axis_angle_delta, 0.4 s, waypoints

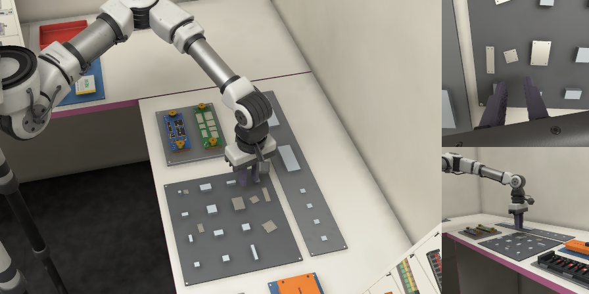R 704 -113 52, 0 1 -100, -98 -19 0, 24. Base. Camera 389 -861 1018, 21 65 -73, 95 -31 0

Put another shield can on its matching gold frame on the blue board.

position: 0.6 -3.0 -2.3; rotation: -0.24 0.08 0.97 1.8
